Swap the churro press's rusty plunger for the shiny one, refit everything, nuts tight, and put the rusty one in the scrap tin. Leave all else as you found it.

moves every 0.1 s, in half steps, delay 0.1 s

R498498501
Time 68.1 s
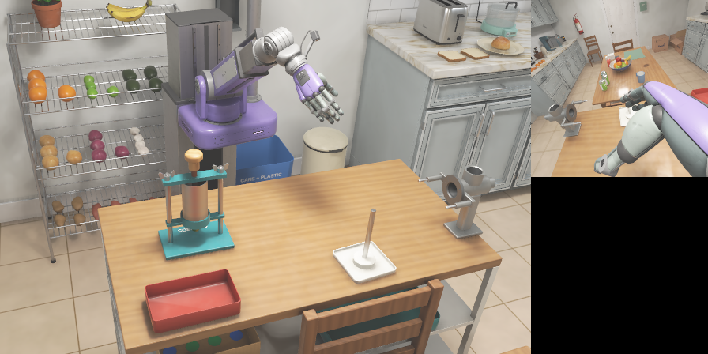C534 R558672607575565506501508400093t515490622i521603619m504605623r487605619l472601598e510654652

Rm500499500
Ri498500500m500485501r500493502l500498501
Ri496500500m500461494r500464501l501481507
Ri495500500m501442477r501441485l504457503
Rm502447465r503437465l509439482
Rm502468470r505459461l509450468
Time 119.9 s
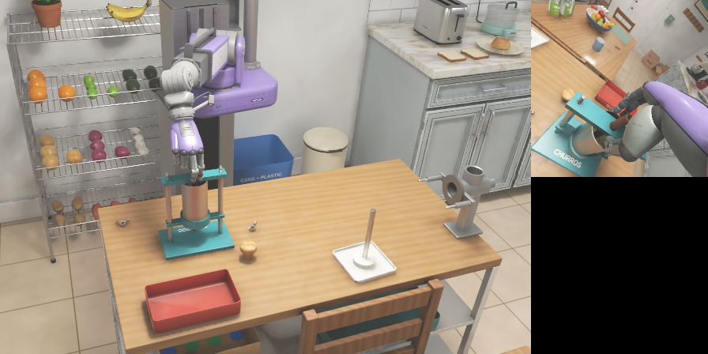C534 R465703563500600500531500405041t515519622i524576623m506576623r491532578l482532570e456658613

hold
hold
hold
R500498500500502500500t500502500i500497500m500498500
Rt500505500i500495500m500495500
Ri500495500
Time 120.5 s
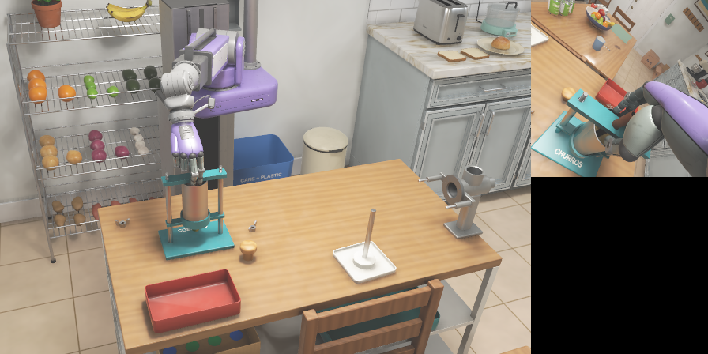C534 R465705563500600500531500405039t515520622i524574623m506575623r491532578l482532570e456659613

Rt500504500i500495500m500495500
R501500502500498500500t499504500i500495500m500495500
Rt499504500i500495500m500495500
Rt500504500i500494500m500495500
Rt500502500i500498500m500499500
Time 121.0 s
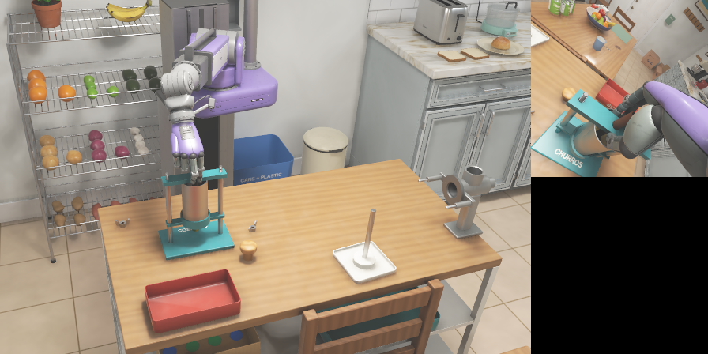C534 R465705563500600500531500405028t515525622i524568623m506568623r491532578l482532570e456659613

Rt501507498i500497499m500497499r500499497l501500498
Rt501508498r500499496l501499496
Rt501510498i499494499m500495499l502499496
R498498501r500499496l501499496
Rr500499496l501499496
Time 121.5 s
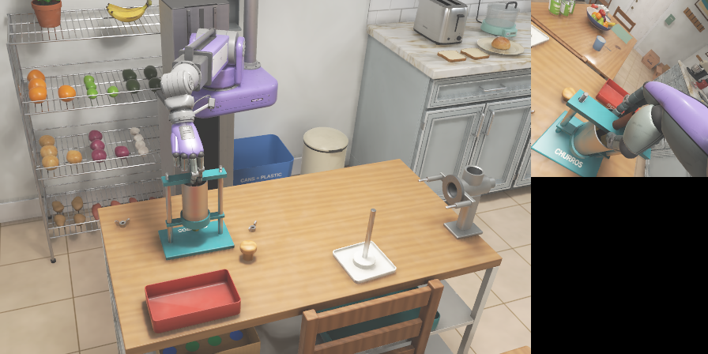C534 R465705563500600500531500405026t515526622i524567623m507567623r492531575l483531567e456659613

Rr500499496
Rr500499496l501500497
R501490502r500499496
R501474502
R501460502r500500496l500501499
R499454503
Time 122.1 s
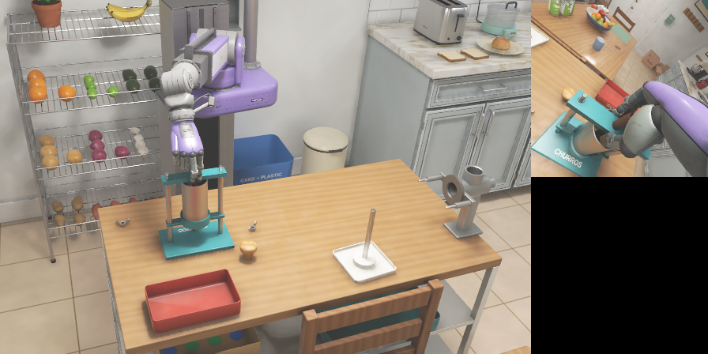C534 R465703563500600500531500405026t515526623i524567623m507567624r492529570l483530561e456657613

R498446501
R498440501
R495438508
R486442520500498500500
R469464542500494500500
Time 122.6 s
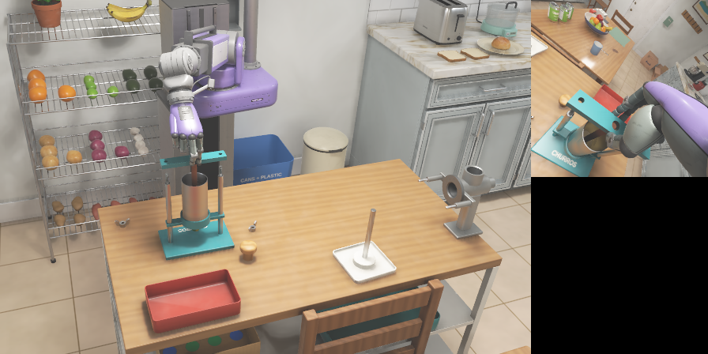C534 R465690563500600500531500405026t515526623i524567623m507567624r492529568l483531560e455647613

R450496566500492500500
R440536578500488500500
R440572578500484500500
R449602568502482499500
R459620556502480499500
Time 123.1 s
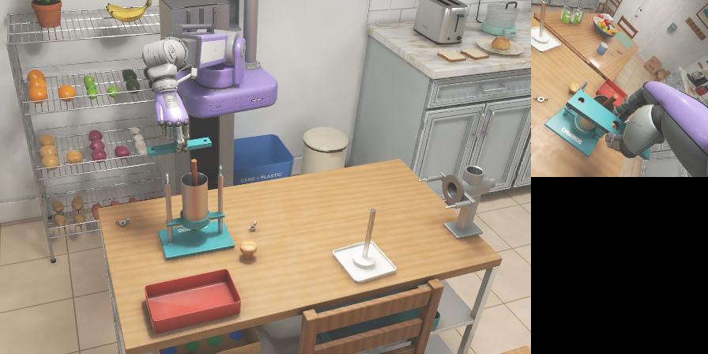C534 R454690576500600499538499407026t515526623i524567623m507567624r492529568l483531560e444650626

R467628542500480500500
R474632533501480502500
R481634524501480502500
R487638518501482502500
R492636512500484500500
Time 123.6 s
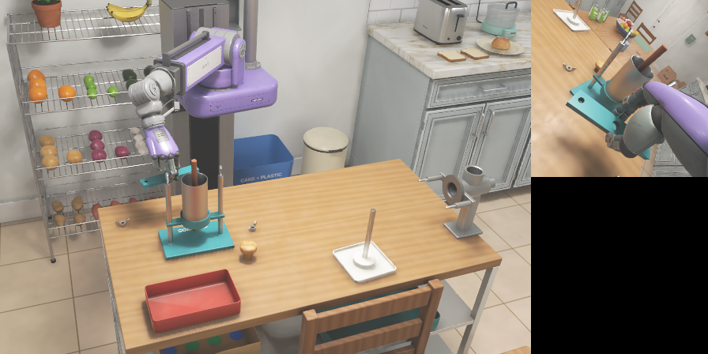C534 R445724588500600500554500416026t515526623i524567623m507567624r492529568l483531560e435676633

R495628508500486500500
R498608505500490500500
R499580503
R501548502
R501522502
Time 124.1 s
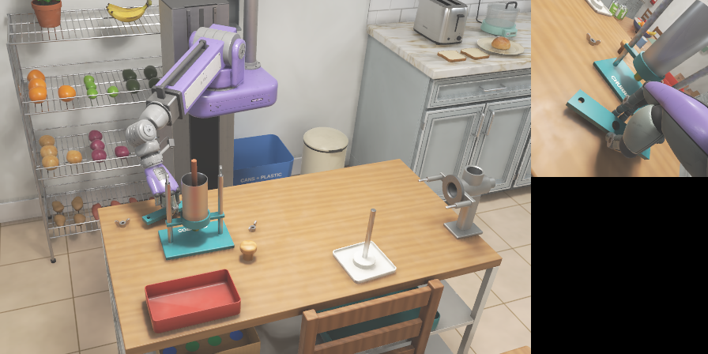C534 R444754590501600500562499422026t515526623i524567623m507567624r492529568l483531560e432699632

hold
R500498500
hold
Rt501507498i500496499r500500498l501500500
Rt500502500i500499500m500499500r500500499l501500500
Rt500499500i500501500m500501500r500500501l500500501
Rr500500501l500500501
Rt500499500i500501500m500501500
Ri500501500m500501500r500500499
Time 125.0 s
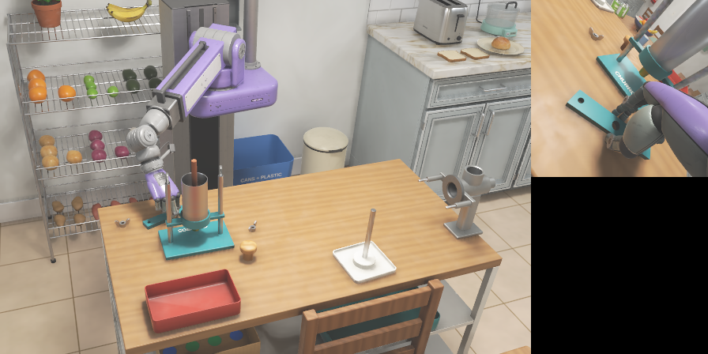C534 R444757590500600500562500422029t515524623i524568624m507568624r492529569l483531560e432702632

Rt500497500i500503500m500503500
Rt500494499i500507499m500507499r500500502l500500502
Rt500492499i500509499m500509499r499500503
Rt500495499l500500506
Rt500502500i500501500m499500500r499502508l500501508
R500480500t500505500i500496500m499495500l500502508
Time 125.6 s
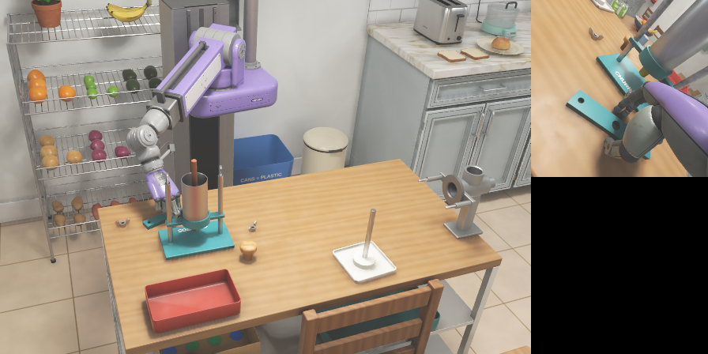C534 R444757590500600500562500422045t515517622i524577623m507577623r491530572l482531564e432702632

R500450500t500506500m500495500
R502412499500504500500t500505500i500496500m500495500
R502384499500508500500t500504500i500496500m500495500
R504364494500512500500t500504500l500500501
R509360490500516500500i500496500
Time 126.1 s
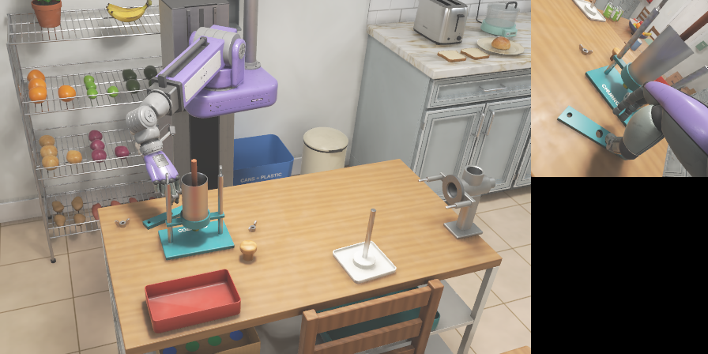C534 R444738589500600500559500420031t515524622i524571623m506570623r491532579l482532570e433689633

R513358484500518500500t501508498m500496499r500499498l500500499
R518360478500520500500t500501500i500500501m501500500r500500499l500500501
R523362470502520499500t500503499i500499500m500498499
R532364460502520499500t499498501m500502500
R542374448500520500500i500499499
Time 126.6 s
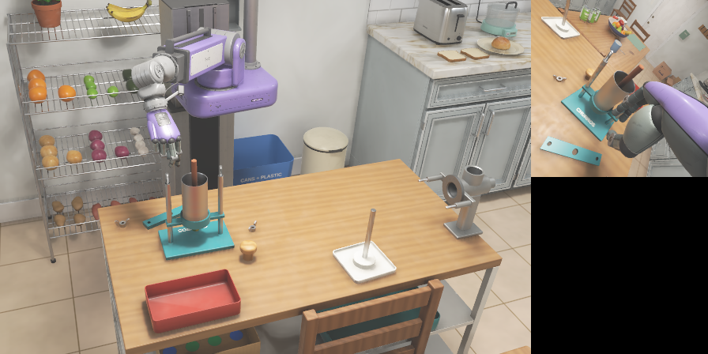C534 R448704584500600500546500411023t515529621i524568623m506567622r491532579l482532570e439662631

R553388435500520500500
R561416424499516498500t500499500
R563454418497512499500
R552494433497508499500
R534524459500506500500
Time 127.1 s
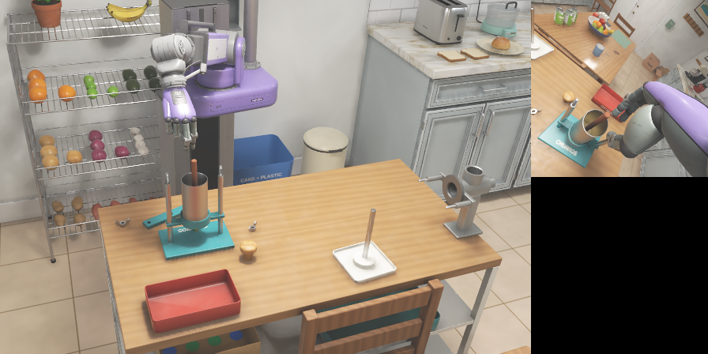C534 R462684567500600500533500406026t515527622i524568623m506568622r491532579l482532571e451642617

R516530481
R505518496
R500504500
hold
hold
R498522501497500499500
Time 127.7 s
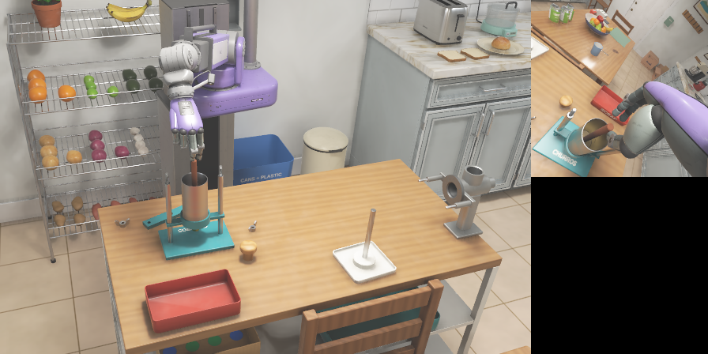C534 R465688563500600501532501405026t515527622i524568623m506568622r491532579l482532571e455645612

R498544501
R498558501
R500556500
R500546500
R501530502
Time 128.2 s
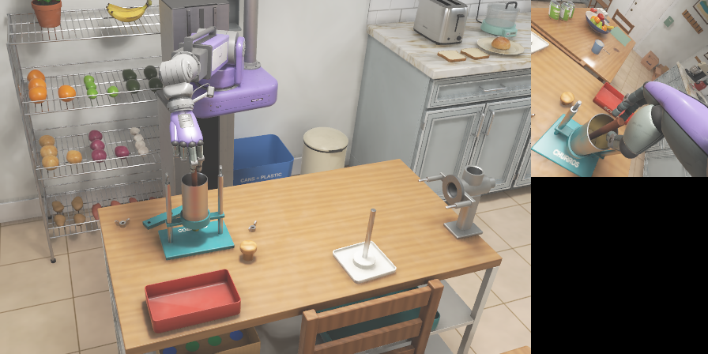C534 R465698563501600500532499405026t515527622i524568622m506568622r491532579l482532571e455654613

R501514502
hold
hold
R498498501
hold
R498498501500502500500t500503500m500497500
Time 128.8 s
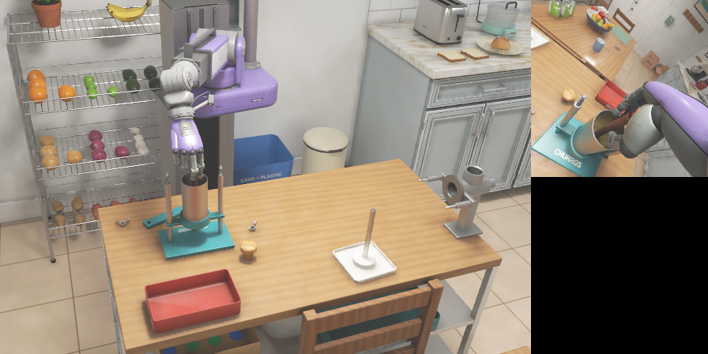C534 R465702563500600499532499405026t515527622i524568622m506568622r491532579l482532571e455657613

Rt500504500i500498500m500496500
Rt500504500
Rt500504500m500496500
Rt500504500i500498500m500496500
Rm500496500
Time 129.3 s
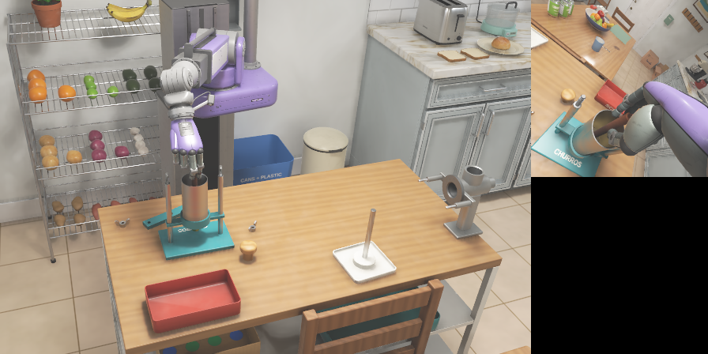C534 R465702563500600499531499405019t515531622i524566623m506564622r491532579l482532571e455657613

Rt500504500i500498500m500496500
Ri500498500m500496500
Rt500503500i500498500m500496500
Rt500498500i500498500m500496500
Ri500498500m500500501
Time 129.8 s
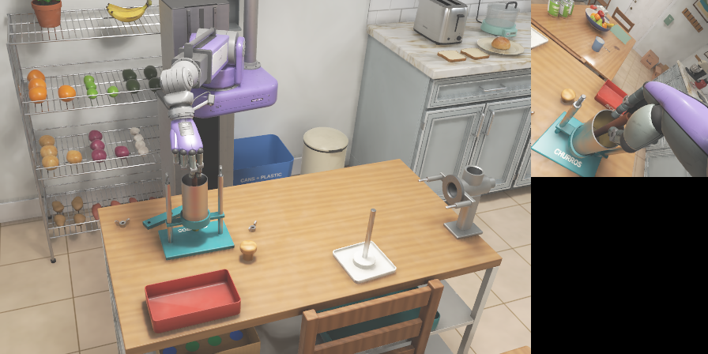C534 R465702563500600499531499405010t515535622i524563623m506558623r491532579l482532571e455657613

Ri500497500m500501500
R501500502
Ri500497500
Ri500497499
Ri500495499
hold
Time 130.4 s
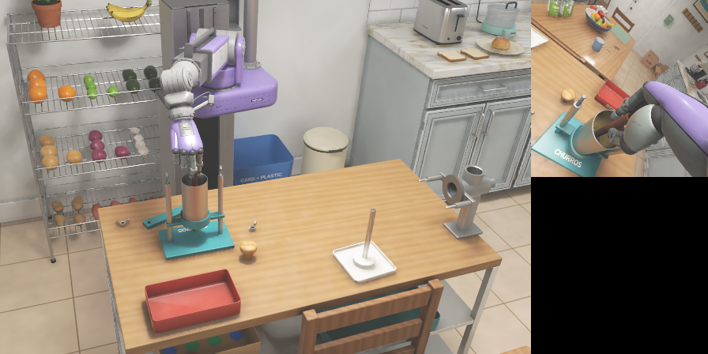C534 R465702563500600499531499405011t515533622i524559622m506559623r491532579l482532571e455657613

Rt500505499i499503501m500498499l501500500
Rt501513496i499500500m500494498r500499496l501500497
Ri499499500l502499496
Rt501508497i499498500r500499496
Rt501511496i499496499m499492497r500499496l502499496
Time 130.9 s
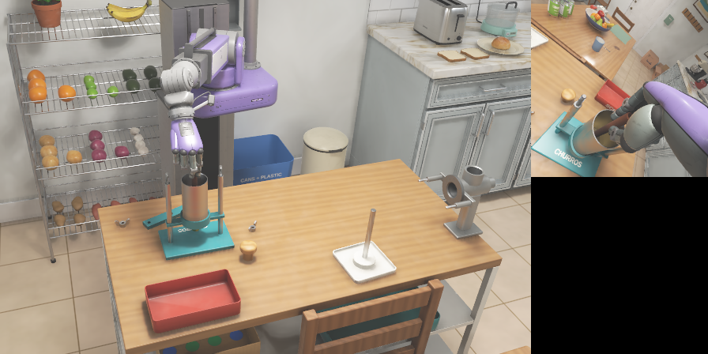C534 R465702563500600500531499405007t515536621i523559622m507558623r491531576l482531567e455657613

Rt501513495i499495498m499491496r500499496l502499496
Rt501514495i499494499r500499496
Rt501515494i499494498m500492496r500499496l501499496
Rr500499496
Rt501516494i499493498m500492496r500499496l500500497
R500496500m499491496r500499496
R501492502t501517493r500499496l500501498
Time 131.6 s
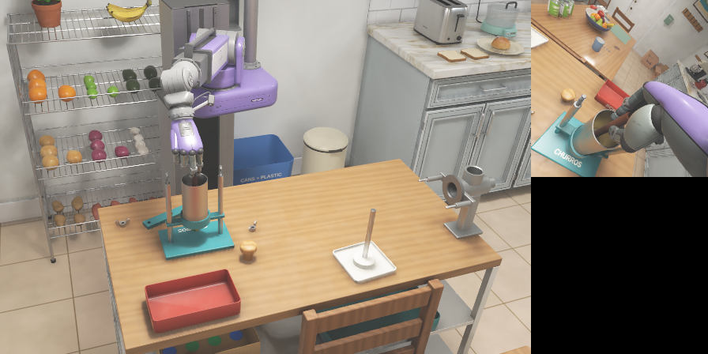C534 R465703563500600499531499405005t515537621i523559622m507556622r492529570l484530560e455657613

R501488502i499492498r500500496
R499486503t501518492i499491497m499490495r500500496l500501499
R499484503t502519492i498489497m499489495l500501499
R499484503t502519491r500500497
R500484500t502520491m500489495r500500497
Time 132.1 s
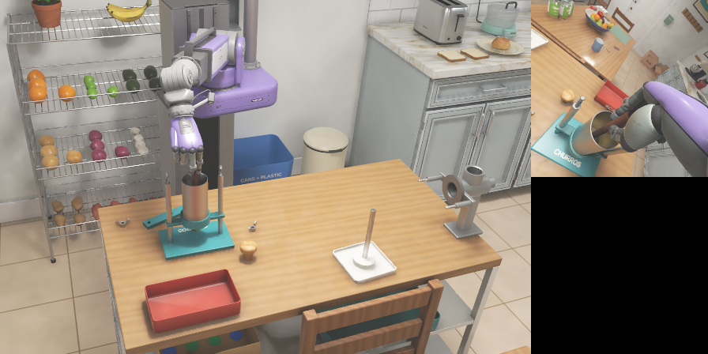C534 R465701563500600500531499405004t515538621i524559622m505555622r492528566l483531557e455656613

R500482500t501520491i498487496m501492497
R501482502
R499484503
R499486503
R499486503
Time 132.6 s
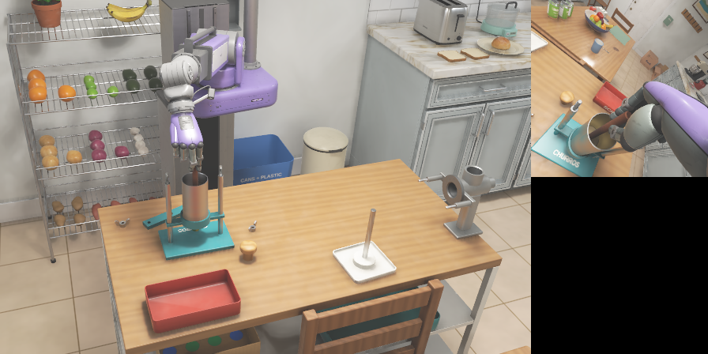C534 R465698563500600499531499405002t516538622i525558622m506552622r492528564l483531556e455654613

R501486502
hold
hold
hold
R499492503
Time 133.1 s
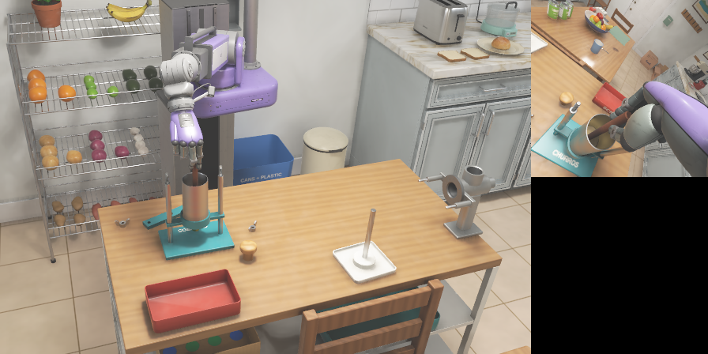C534 R465696563500600500531499405002t516538622i525558622m507552622r492528564l483531556e455652613

R499488503
R499484503
R501484502
R501484502
R501484502
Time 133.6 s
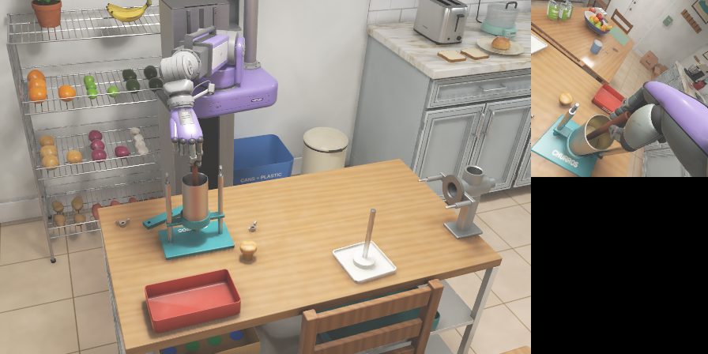C534 R465694563500600499531499405002t516538622i525558622m507552622r492528564l483531556e455651613

R499484503i496487496m499494497
R499484503
R499484503
R501484502
R501484502
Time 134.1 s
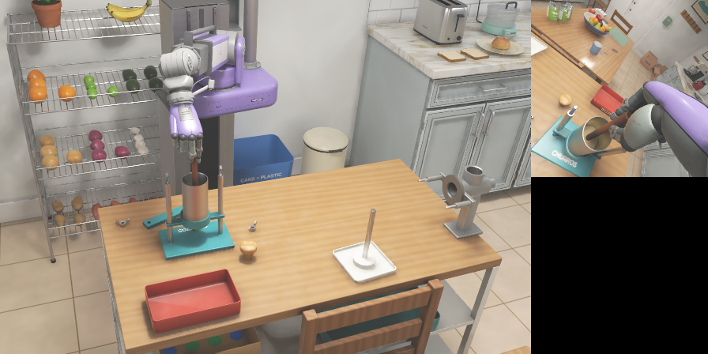C534 R465692563500600500531499405002t515538622i524558622m506552622r492528564l483531556e455648613

R501484502
R499484503
R499484503
R499486503
R501484502
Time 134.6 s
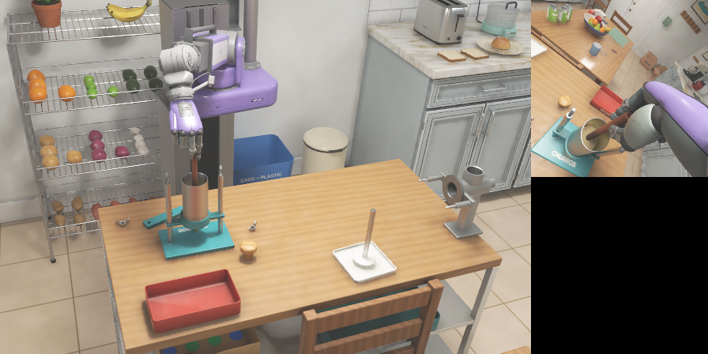C534 R465689563500600500531499405002t515538622i524558622m506552622r492528564l483531556e455646613

R501484502
R499484503
R499484503
R499484503
R501484502
